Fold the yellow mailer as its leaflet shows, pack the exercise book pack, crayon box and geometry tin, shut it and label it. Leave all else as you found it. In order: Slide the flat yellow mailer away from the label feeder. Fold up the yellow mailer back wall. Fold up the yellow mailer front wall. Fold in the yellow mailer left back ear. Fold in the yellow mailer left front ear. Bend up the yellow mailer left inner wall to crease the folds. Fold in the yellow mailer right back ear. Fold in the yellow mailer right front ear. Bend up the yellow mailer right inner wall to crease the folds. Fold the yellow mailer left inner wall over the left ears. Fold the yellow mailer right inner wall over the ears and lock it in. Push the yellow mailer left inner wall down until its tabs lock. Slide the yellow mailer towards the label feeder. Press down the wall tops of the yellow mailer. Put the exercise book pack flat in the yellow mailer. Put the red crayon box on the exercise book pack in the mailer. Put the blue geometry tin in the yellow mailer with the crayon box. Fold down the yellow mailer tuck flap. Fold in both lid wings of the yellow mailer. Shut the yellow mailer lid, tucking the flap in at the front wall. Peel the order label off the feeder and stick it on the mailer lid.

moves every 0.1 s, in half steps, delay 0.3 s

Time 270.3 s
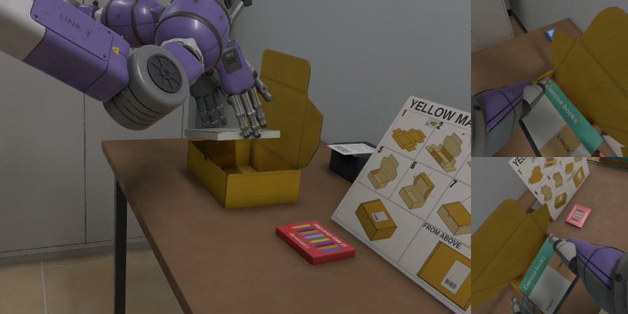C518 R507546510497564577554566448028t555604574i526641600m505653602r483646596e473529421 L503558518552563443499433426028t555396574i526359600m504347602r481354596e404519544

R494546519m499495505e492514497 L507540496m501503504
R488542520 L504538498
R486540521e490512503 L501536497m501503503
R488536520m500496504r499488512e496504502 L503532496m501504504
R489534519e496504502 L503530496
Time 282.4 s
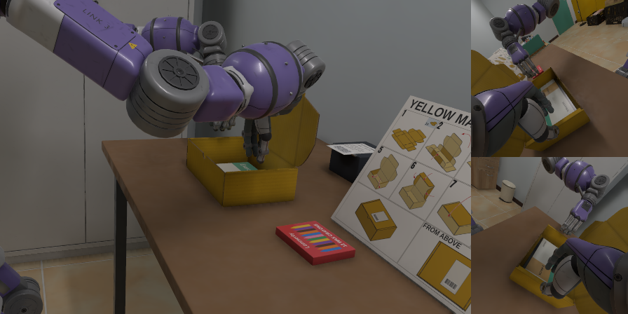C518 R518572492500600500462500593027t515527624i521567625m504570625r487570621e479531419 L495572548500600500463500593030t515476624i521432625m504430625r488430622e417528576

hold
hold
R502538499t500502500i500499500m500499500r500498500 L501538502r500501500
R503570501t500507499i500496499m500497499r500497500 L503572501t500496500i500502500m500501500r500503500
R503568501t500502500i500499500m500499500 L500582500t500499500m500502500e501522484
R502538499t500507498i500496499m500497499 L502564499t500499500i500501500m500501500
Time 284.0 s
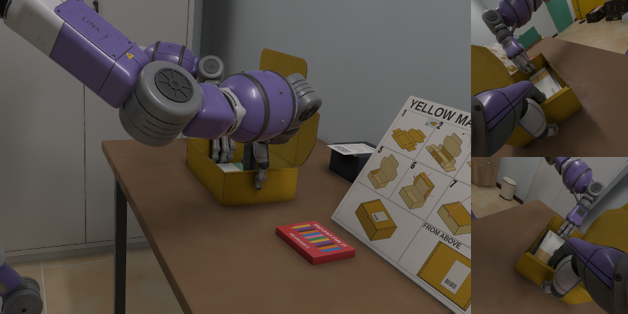C518 R518587492500600500462500593023t515528624i521566626m504566626r487566621e477536422 L496594548500600500463500593019t516469623i521437625m504434625r488434622e418535570

Rt500506500i500494500m500494500r500495500 Lt500496500i500505500m500505500r500506500
Rt500506499i500499499m500499499r500495500 Lt500495500i500505500m500505500
Rt500505498i500495498m500497498r500492500 Lt500495500i500501500m500505500r500501499
Rt501512496i500492497m501495498r500498499 Lt500500499i500499500m500505500
Rt502519493i499487496m501493497r501495498 Lt500494498i500504499m500501499r500503499
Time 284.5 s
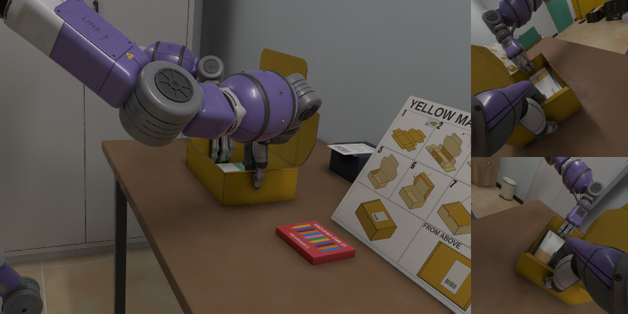C518 R518587492500600500462500593008t515535625i521558626m504558626r487559622e477536422 L496594548500600500463500593011t515467625i521441625m504440625r487442622e418535570

Rt502521491i499488495r501495498 Lt501487496i499509498m500503498r500503499
Rt502521492i499487495m500493497r501496498 Lt502480493i499512496m500505497r501503499
R500494500497500499500r501495498 L499500503499500498500t502479492i499512495m501506497r501504498
R496466509486502494500 L498500505486500494500i499512495m501507497
R492436520473502487500r500496498 L497500511472500489500
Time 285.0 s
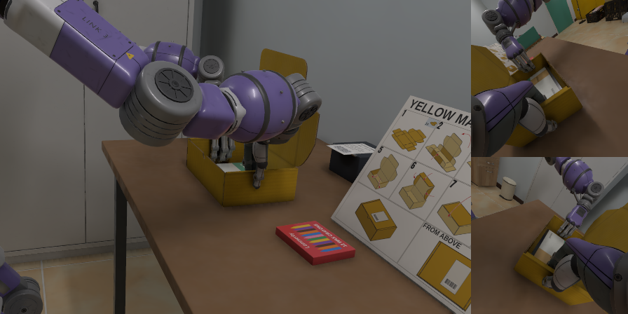C518 R518587492500600500462500593005t515537624i521556626m504557625r487556622e477536422 L496594548500600500463500593006t515464624i521444626m504443626r487444622e418535570

R489422531466500486500 L494500514466498486500
R485420537463500485500 L494502514465498484500r500503499
R484426539466500486500 L494502514466498486500
R483434538469500487500 L495504512469500487500
R485444537472500489500 L496504509473500487500
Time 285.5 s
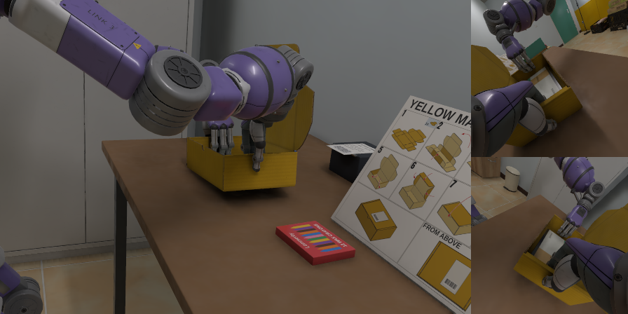C518 R517579494506599487463514592004t515537624i521556626m504556626r487556622e481531425 L496594548505599487463514592004t515463624i520444626m504444626r487444622e416537569

R487456531477500489500 L497504508478500491500
R492474520 L498502505487500496500
R496490506
R499498498500502500500
hold
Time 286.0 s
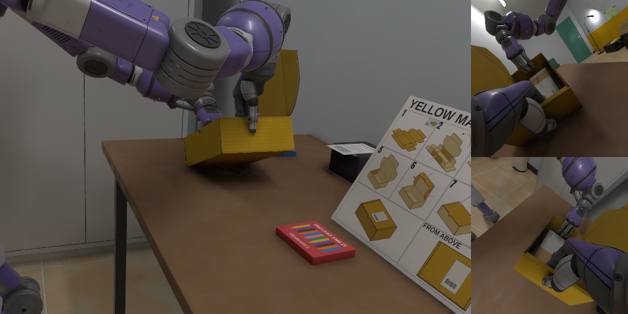C518 R514561503517589458466545583004t515537624i521556626m504556626r487557622e486520440 L495594550517589458467545583004t515463624i520444626m504444625r487444622e419538566

hold
hold
R508518485511500503500 L501500497512498505500
R513540469522500509500e496526444 L502498495522498509500
R517556458529500512500 L503498489529500512500
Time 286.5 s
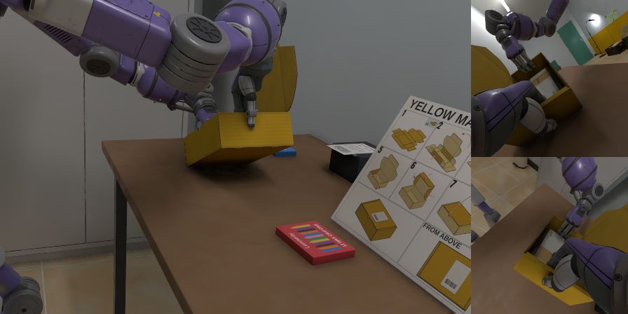C518 R513560504518588457467547582004t515537624i521556626m504556626r487557622e486519442 L495594551518588456467547582004t515463624i520444626m504444625r487444622e420538565

R518556460531500511500 L504498487530500514500
R517562462531500513500 L505498488531500513500
R515564468531500513500 L503498489531500511500e498486514
R511558474528500511500 L503500492526500511500e504484512
R508552480524500508500 L503500492523498511500
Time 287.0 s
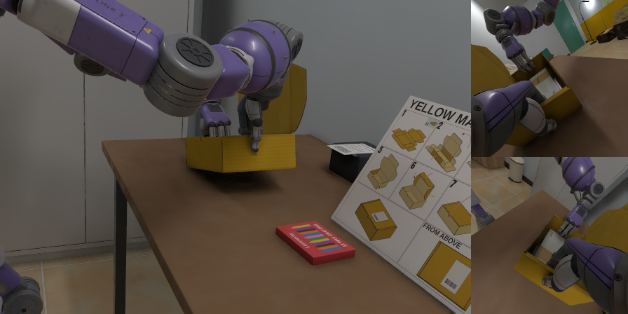C518 R516570498511596473464529589004t515537624i521556626m504556626r487556622e483526430 L495594549511596474464529589004t515463624i520444626m504444625r487444622e416538568

R506540486520500508500 L502500495518498509500
R505532488514502506500t502516494i499491496m500496498 L502500495514500506500t502485495i500510496m500505497
R504520494t500505498i500497499m500498499r500499500 Lt501495499i500503499m500502499r500501500
Rt500499500i500501500m500501500r500501500 Lt500501500i500499500m500499500r500499500
R500500500500500500500t500499500i500501500m500501500r500501500 Lt500501500i500499500m500499500r500499500
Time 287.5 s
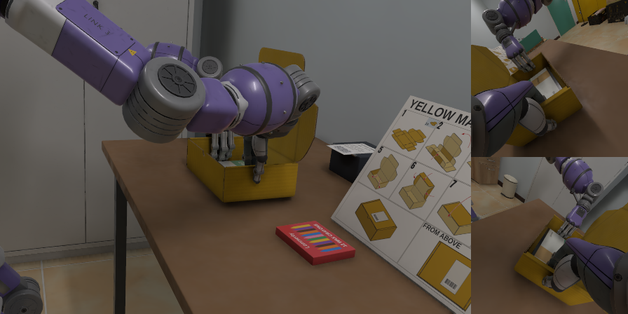C518 R518585492501600498462502592004t515537624i521556626m504556626r487556622e478534422 L496594548501600497462503593004t515463624i520444626m504444625r487444622e417535571

Rt500499500i500502500m500502500r500502500 Lt500502500i500498500m500498500r500498500
Rt500498500i500502500m500502500r500502500 Lt500502500i500498500m500498500r500498500
Rt500495500i500506500m500506500r500506500 Lt500505500i499494500m500494500r500493499
Rm500505500 Lt500503500i500495500m500493500r500495499
Rt500498500i500503500m500503500 Lm500493500
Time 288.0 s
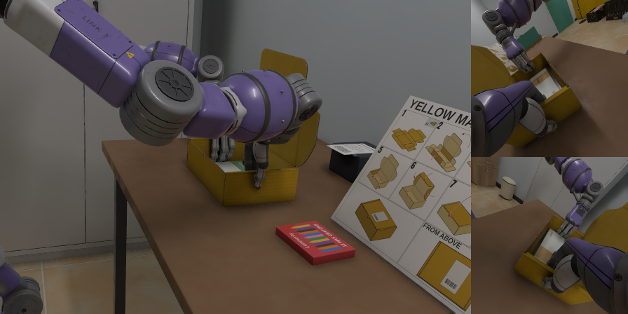C518 R519587492500600500462500593009t515535625i522558626m504559626r487558622e477535421 L496594548501600500463500593008t515465624i521442626m504442625r487442622e418534570

Rr501501500 Li501498500
R500498500 L502496499m500496501r501500500
R500492500 L501466497i501499499
R500478500t500498500i499501500m500501500r500501499 L501432497t500503500i500497500m500494502r500498500
R500440500t500494500i499505500m500505500r500505499 L500404500t500506500i500495500m500496500r500495500
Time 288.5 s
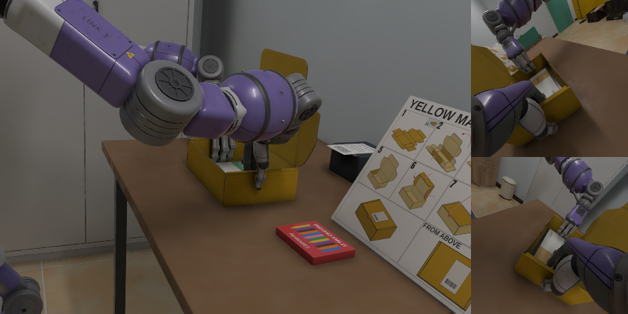C518 R518587492500600500462500593018t515530625i522563626m504564626r487564622e477535421 L496594548500600500462500593017t515469624i521437626m504437624r487436621e418534570

R499412498r500505500 L499398503501500502500m500498500
R500434500 L499432503
R499474498t500499500
R500498500 L499500498
hold
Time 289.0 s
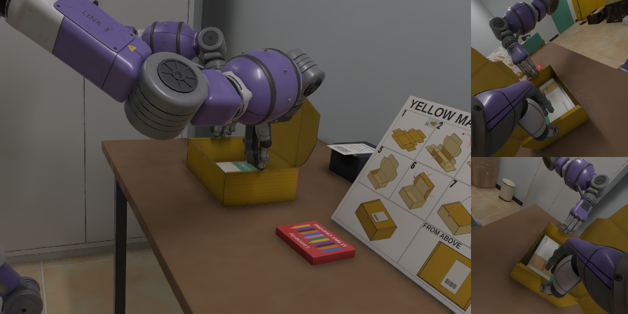C518 R518574492501600500462500593028t515525625i521568626m504568626r488569622e479532419 L496574548501600500462500593028t514475624i521432625m504431625r488432621e417529575

hold
L500500500
hold
R498500501
L500498500
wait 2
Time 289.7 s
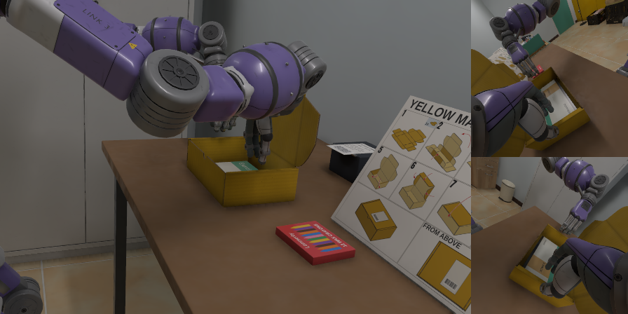C518 R518573491500600500462500593029t515525625i521568626m504569626r488569622e480531419 L496573548500600500462500593029t514475624i521431625m504431626r488431621e417528576

hold
R515490459500526500500t500496500i500504500m500504500r500504500 L468498512496494497500t501505500i500495500m500496500r500495500
R531480415500554500500t500490500i500510500m500510500r500510500 L433494523493488495500t501510500i500490500m500490500r500489500
R541478396500568500500t500485500i500515500m500514500r500513500e471490391 L413492527490484494500t500515500i500485500m500485500r500486500e391502551
R547486402502568499500t500483500i500517500m500517500r500515500 L413490527490484494500t500517500i500483500m500483500r500484500
R553498410500570500500t500482499i500517499m500517499r500517500 L414492530490484494500t500518500i500483500m500483500r500483500
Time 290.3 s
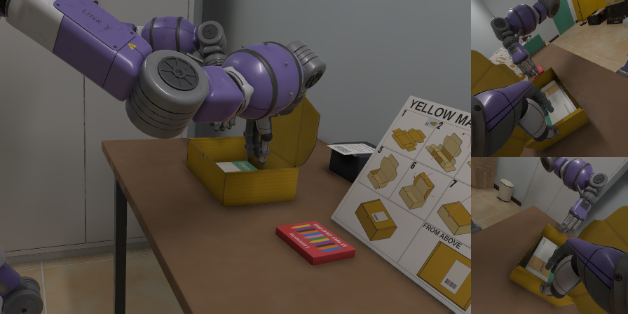C518 R519572489500600500469500595030t515524625i521569626m504570626r488570622e479531416 L494572549501600499461501592031t515476624i521430625m504430626r488430621e414528577

R553508419500568500500t500482499i500517499m500517499r500518500 L416494529488484495500t500518500i500483500m500483500r500483500
R552516431500568500500t500483498i500516498m500517499r500517500 L415496528488484495500t500516498i500487499m500484499r500486500
R550522439500568500500r500512499 L415494528490484494500t500510498i500491498
R544532450500568500500 L415494528491484496500r500494500
R542542459499570498500 L413494528489484497500
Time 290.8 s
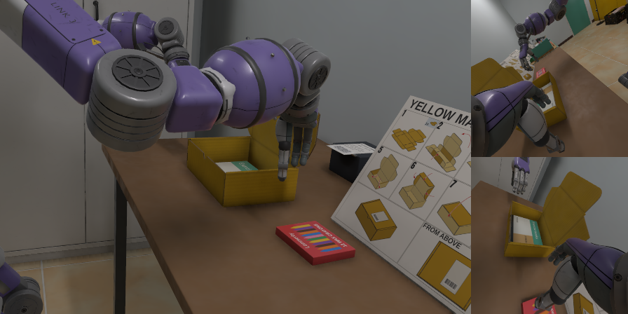C518 R531570464500600500530500595081t515499624i521595625m504595625r488595622e471529393 L472570556507599491448511585084t515502625i521403626m504404626r487404622e386526589

R531552473499570498500 L413494528488484495500
R520554486499562498500 L423492526490486494500
R508538494500540500500 L451496518
R504516498500516500500
hold
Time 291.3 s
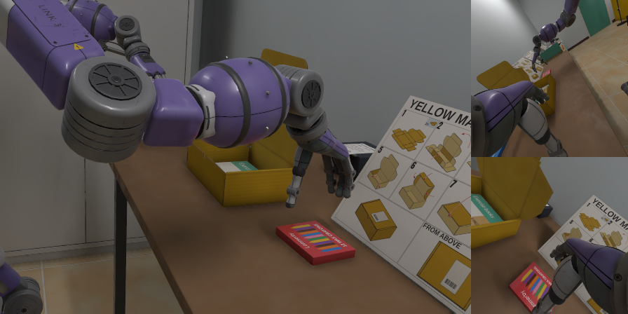C518 R542578452500600500580500560096t515488623i521605624m504606625r488607621e466532389 L450568563515598484437522575096t515512623i521394624m504394625r487393622e359509593

hold
hold
hold
L497500499
hold
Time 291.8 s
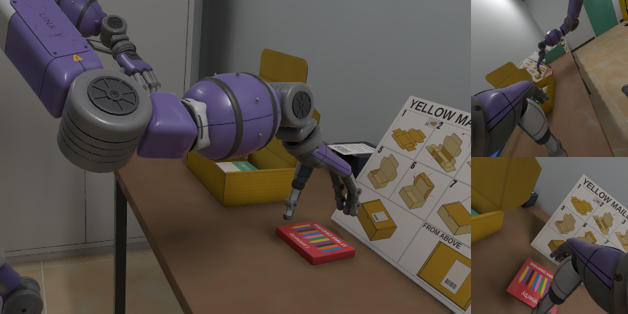C518 R544583451500600501589500545096t515488623i521605624m504606625r488607621e465535391 L444567565517597482435524572096t515512623i521394624m504394625r487393622e355499594

L497500499500498500500
hold
L500500500
hold
hold
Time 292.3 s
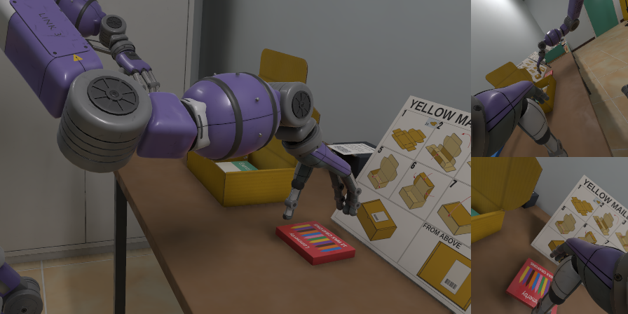C518 R544583451500600500589500545096t515488623i521605624m504606625r488607621e465535391 L443567565517597482435524572096t515512623i521394624m504394625r487393622e355498594

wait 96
R500506500
R500536500500502500500
R502566499
R502568499500502500500
R500550500
R500524500
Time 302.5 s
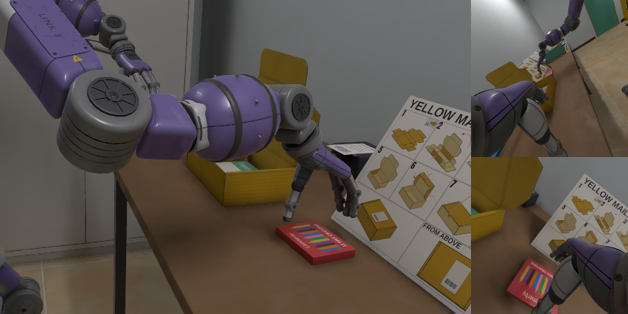C518 R544586451500600501589500545096t515488623i521605624m504606625r487607621e464536392 L443567565517597482435524572096t515512623i521394624m504394625r487393622e354498594

hold
hold
Rt500509502i500493502m500496501r500496500
Rt500514502i500487502m500491501r500491500
Rt500516501i500485501m500488500r500487500
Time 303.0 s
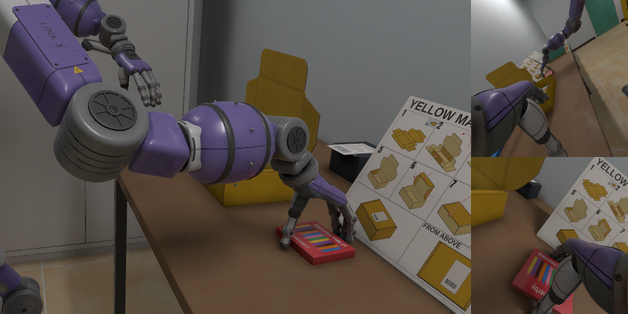C518 R544597451500600501590500544096t515488623i521605624m504606625r487607621e463540395 L443567565517597482435524572096t515512623i521394624m504394625r487393622e354498594

Rt500505500i500495500m500489499r500487500
R500500500t500503501i500499501m500501500r500499500
Rt500520502i500490502m501498501r500497501
Rt500539498i500480501m501493500r500495501
Rt502551494i500472500m500487500r501493501
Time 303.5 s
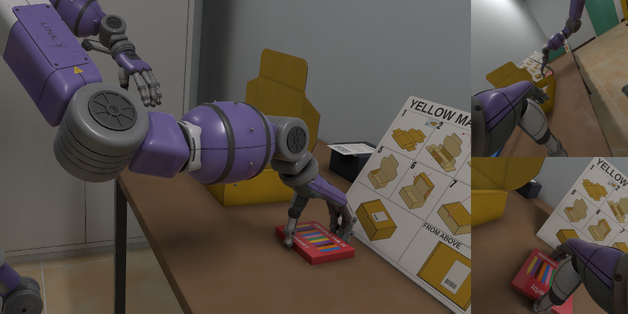C518 R544597451500600500590500544086t516495624i521597625m503596625r487596621e463540395 L443567565517597482435524572096t515512623i521394624m504394625r487393622e354498594

hold
Rt501548494i499471500m500487500
R500498500
R500484500
R500464500
R500440500
R500428500
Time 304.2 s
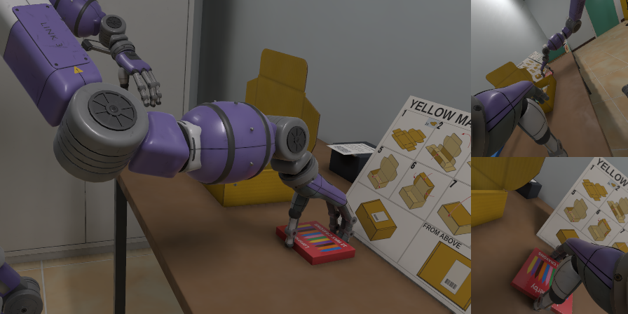C518 R544597451500600500590500544084t516499625i521597625m504598626r488598621e463540395 L443567565517597482435524572096t515512623i521394624m504394625r487393622e354498594

R500448500
hold
R500498500
hold
hold
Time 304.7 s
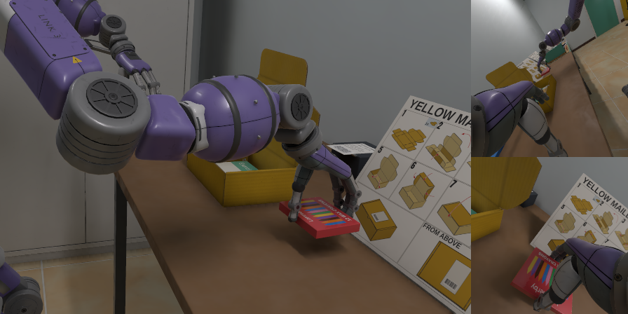C518 R544584451500600501590499544084t516499625i520597625m504598626r488598621e464536391 L443567565517597482435524572096t515512623i521394624m504394625r487393622e354498594

Rt500548493i500471500
R493476499
R479432499500502500500
R456412516500504500500
R431426542500506500500e500484487
R421460570
